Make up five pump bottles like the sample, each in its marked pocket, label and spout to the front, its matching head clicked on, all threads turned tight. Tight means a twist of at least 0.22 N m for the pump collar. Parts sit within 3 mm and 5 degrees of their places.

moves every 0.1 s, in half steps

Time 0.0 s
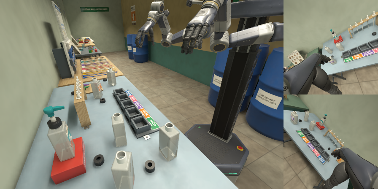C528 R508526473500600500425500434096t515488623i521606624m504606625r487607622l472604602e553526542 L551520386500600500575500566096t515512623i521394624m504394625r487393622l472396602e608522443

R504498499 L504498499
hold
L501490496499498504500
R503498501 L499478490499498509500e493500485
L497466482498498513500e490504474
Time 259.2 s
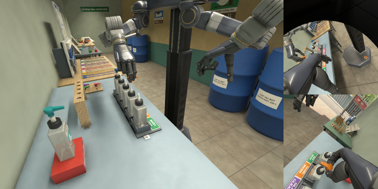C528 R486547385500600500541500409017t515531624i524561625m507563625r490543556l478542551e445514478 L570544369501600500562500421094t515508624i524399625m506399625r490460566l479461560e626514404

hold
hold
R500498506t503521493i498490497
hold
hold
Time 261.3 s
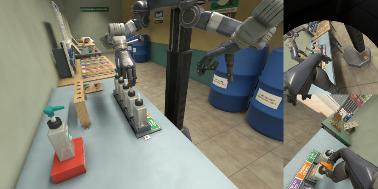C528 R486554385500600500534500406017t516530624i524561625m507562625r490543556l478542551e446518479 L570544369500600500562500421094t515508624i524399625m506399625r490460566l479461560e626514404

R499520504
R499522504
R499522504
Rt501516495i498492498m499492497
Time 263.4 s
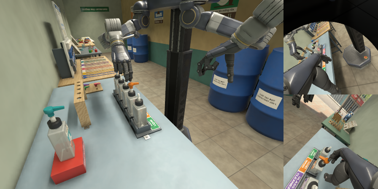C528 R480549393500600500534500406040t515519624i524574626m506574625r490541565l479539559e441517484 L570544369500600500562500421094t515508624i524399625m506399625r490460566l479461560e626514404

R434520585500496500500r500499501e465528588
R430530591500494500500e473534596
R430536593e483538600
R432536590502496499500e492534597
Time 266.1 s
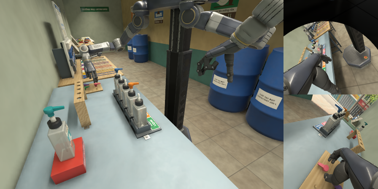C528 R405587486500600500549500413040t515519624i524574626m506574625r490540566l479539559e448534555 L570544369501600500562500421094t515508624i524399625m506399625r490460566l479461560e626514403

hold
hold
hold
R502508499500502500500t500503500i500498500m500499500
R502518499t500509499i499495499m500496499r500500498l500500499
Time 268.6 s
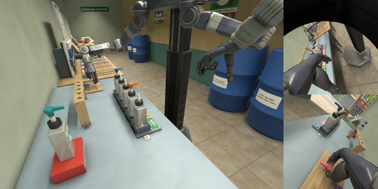C528 R406588485500600500548500412017t515530624i524562626m506563625r490541558l478541553e448535555 L570544369501600500562500421094t515508624i524399625m506399625r490460566l479461560e626514403

R535454470t502519494
R552440452500502500500
R565434440m500492496r499501499l500501499
R573434431500504500500e489494491
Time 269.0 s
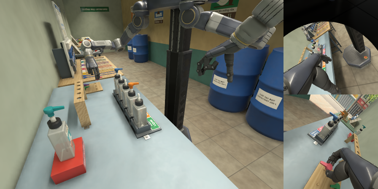C528 R416576475500600500547500412017t515530624i524562626m506563625r490542556l478541551e448534555 L570544369501600500562500421094t515508624i524399625m506399625r490460566l479461560e626514403

R576432428e481488485
R575432431i498489496m500491496r500501500e476486476
R575432431499504498500t503520493e471484467
R575432431t503522492i497488496m499490496e466480458
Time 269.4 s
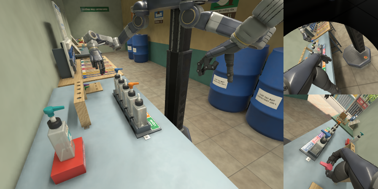C528 R432561460500600501545501411017t515530624i525561625m507563625r490543556l478542551e443531550 L570544369501600500562500421094t515508624i524399625m506399625r490460566l479461560e626514403

R576436428498504501500e463476449
R576442428e465474440
R580456427499502498500e467476428
R583470424499504498500e473480420
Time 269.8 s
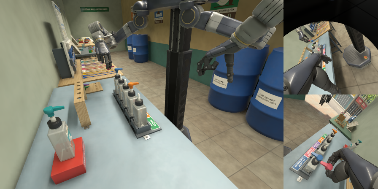C528 R447550446500600501543501410017t515531624i524562626m505563625r490543556l478542551e435525537 L570544369501600500562500421094t515508624i524399625m506399625r490460566l479461560e626514403

R583486422e480486416
R578494428498504501500e489490418
R561498446e497494436
R540500467e500496458
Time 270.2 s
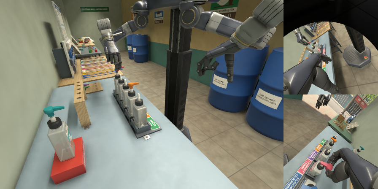C528 R466547428500600501541501409017t515531624i524562626m505563625r490543556l478542551e432523520 L570544368501600500562500421094t515508624i524399625m506399625r490460566l479461560e626514403

R519500486
hold
hold
hold
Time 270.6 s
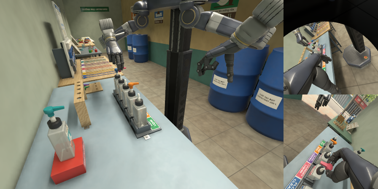C528 R468547426500600500541500409017t515531624i524562626m505563625r490543556l478542551e432522517 L570544369501600500562500421094t515508624i524399625m506399625r490460566l479461560e626514404

hold
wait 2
R499500504
hold
hold
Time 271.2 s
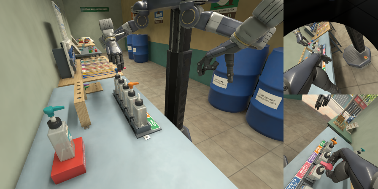C528 R468548426500600500541500409017t515531624i524562626m505563625r490543556l478542551e432522518 L570544369501600500562500421094t515508624i524399625m506399625r490460566l479461560e626514403

hold
R503504503500506500500
R506510505500510500500
R504514505500508500500
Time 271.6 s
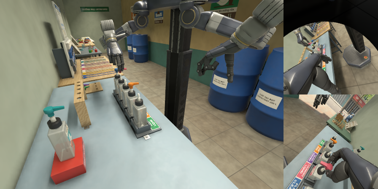C528 R468549426500600501537501407017t515531624i524562626m505563625r490543556l478542551e432523518 L570544369501600500562500421094t515508624i524399625m506399625r490460566l479461560e626514403

R501516504
R501516502t502521492i498487495
R499514503
R499512504
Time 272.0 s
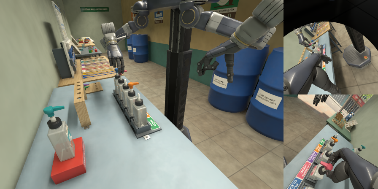C528 R468552426500600500536500407017t515531624i524562625m505562625r490543556l478542551e433525519 L570544369501600500562500421094t515508624i524399625m506399625r490460566l479461560e626514403

R501510504
hold
R499504504500500500500
hold
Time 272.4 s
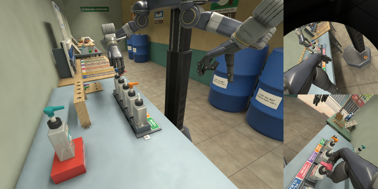C528 R468553426500600500536500407016t514531624i524561625m505562625r490543556l478542551e434526520 L570544369500600500562500421094t515508624i524399625m506399625r490460566l479461560e626514403

hold
R501506504500502500500
R501508504500504500500
R501512502500504500500
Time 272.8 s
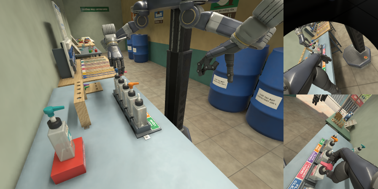C528 R468554426500600499534500406016t514531624i524561625m505562625r490543556l478542551e434527520 L570544369500600500562500421094t515508624i524399625m506399625r490460566l479461560e626514403

R499516503
R499520504
R499522504
R499522504
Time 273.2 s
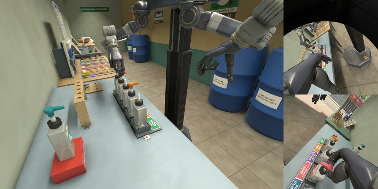C528 R468555426500600499534499406016t514530624i524561625m505562624r490543556l478542551e435528520 L570544369500600500562500421094t515508624i524399625m506399625r490460566l479461560e626514403

R499514504t502517495i498491497m500494498
R499506504t501506499i499497500m500498500
R499498504t500499500i500501500m500501500
R499492504t500498500i500502500m500502500
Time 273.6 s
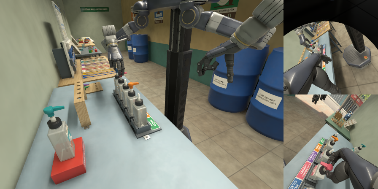C528 R468555426500600500534500406020t514528624i524562625m505563625r490543556l478542551e435528520 L570544369501600500562500421094t515508624i524399625m506399625r490460566l479461560e626514403

R501486504t500497500i500503500m500503500
R501478504500500500500t500497500i500504500m500504500e492482494
R501474504t501492500i500510500m500509500r500498503l501498503
R501478502r500497504l501497505
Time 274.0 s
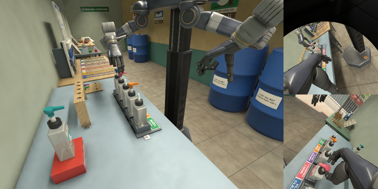C528 R468551426500600500534500406033t514523624i524570625m505571625r490542558l478541552e433525519 L570544369501600500562500421094t515508624i524399625m506399625r490460566l479461560e626514404

R501484502m501505500r500500505l500499503
R501490502r500500503l500499505
Rr500500502
Rr500500502l501499504
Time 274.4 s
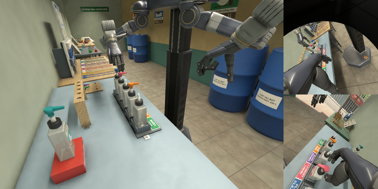C528 R468549426500600500534500406039t515519624i524574625m506574625r490541562l478539558e433524519 L570544369501600500562500421094t515508624i524399625m506399625r490460566l479461560e626514403

Rr500500502
R499498504r500500502
R487498512500502500500r500500502
R471498522500504500500
R449504539500506500500r500499501
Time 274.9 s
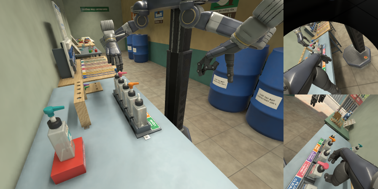C528 R465549428500600500532500405040t515519624i524574625m506574625r490541565l479539559e433524521 L570544369500600500562500421094t515508624i524399625m506399625r490460566l479461560e626514404

R427514554500508500500r500499501e509512570
R415528562500510500500e517518581
R409540566500512500500e526522578
R409544566500512500500e531524572
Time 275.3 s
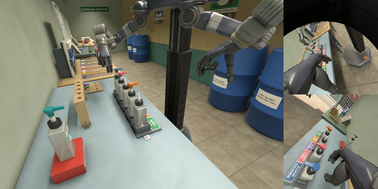C528 R450553438500600500526500404040t515519624i524574625m506574625r490540566l479539559e437528538 L570544369500600500562500421094t515508624i524399625m506399625r490460566l479461560e626514404

R409544564500510500500e532520561
R409546564500510500500e531516551
R409546566500512500500
R409546566501512502500
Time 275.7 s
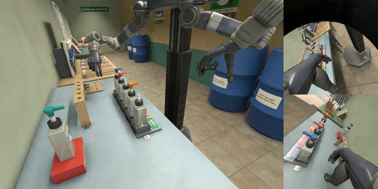C528 R430563452500600500518499402040t515519624i524574625m506574625r490540566l479539559e444533550 L570544369501600500562500421094t515508624i524399625m506399625r490460566l479461560e626514403

R409544564503510501500
R409546564502510499500e510502518
R409546566500512500500e507498515
R409544566501512502500e504498507
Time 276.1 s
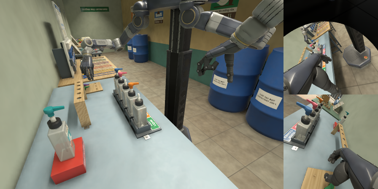C528 R410574466501600500510500401040t515519624i524574625m506574625r490540566l479539559e447534555 L570544369500600500562500421094t515508624i524399625m506399625r490460566l479461560e626514403

R409544564501512502500e497498499
R414544560501510502500e491496492
R421538556501510502500e486492488
R440528544500508500500e488492487
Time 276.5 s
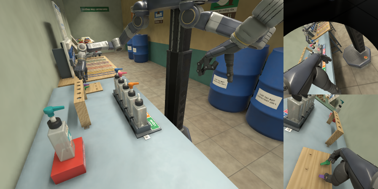C528 R391583479500600500502500400040t515519624i524574625m506574625r490540566l479539559e445533553 L570544369501600500562500421094t515508624i524399625m506399625r490460566l479461560e626514403

R461518529e490494488
R481508514501502502500e494496495
hold
hold
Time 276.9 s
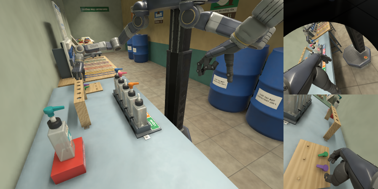C528 R383587484500600500499500400040t515519624i524574625m506574625r490540566l479539559e444532552 L570544369501600500562500421094t515508624i524399625m506399625r490460566l479461560e626514403

hold
R503500501
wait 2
R502500499
hold
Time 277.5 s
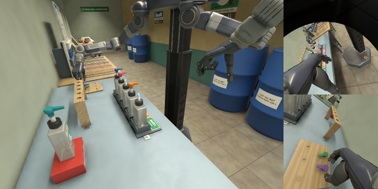C528 R383587484500600500499500400040t515519624i524574625m506574625r490540566l479539559e444532552 L570544369501600500562500421094t515508624i524399625m506399625r490460566l479461560e626514403

hold
hold
R503508501t500502500i500499500
R503516501t501509499i499496499m500497499r500500499l500501499
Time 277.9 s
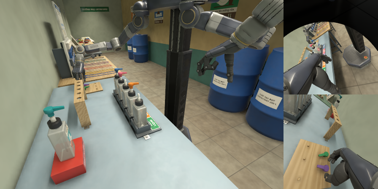C528 R383588484500600500499500400038t515520624i524573625m506573625r490540566l479539559e444532552 L570544369501600500562500421094t515508624i524399625m506399625r490460566l479461560e626514403

R502522499t501503500i500499500m500499500r500500501l500501500
R502522499t501508499i500496500m500496500r500500498l500500498
R501520502t500502501m500497501r500500501l500500501
R501516502i500496500m500497501
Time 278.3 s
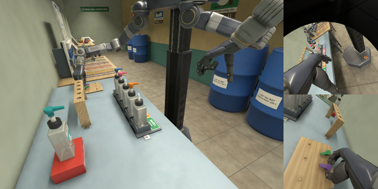C528 R383593484500600500499500400027t516527624i524569625m506569625r490540565l478539559e445534550 L570544369501600500562500421094t515508624i524399625m506399625r490460566l479461560e626514403

R503510501t499501501i500496501m500496501
R503504501t499503500i500496500m500495500
Rt500504500i500495500m500495500
R501500502t500504500i500494500m500495500
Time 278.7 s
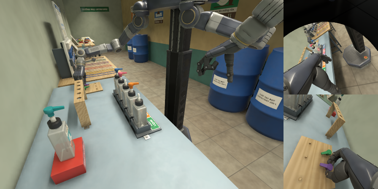C528 R383594484500600500499500400021t515529625i524564625m506565626r490540566l478539560e445535550 L570544369501600500562500421094t515508624i524399625m506399625r490460566l479461560e626514403

Rt500499500m500500499
Rt500506498i499498499m500497498r500500499l501500499
Rt501515495i499495497m500494497r500500497l501500498
Rt502521493i499493497m500491497l501500497
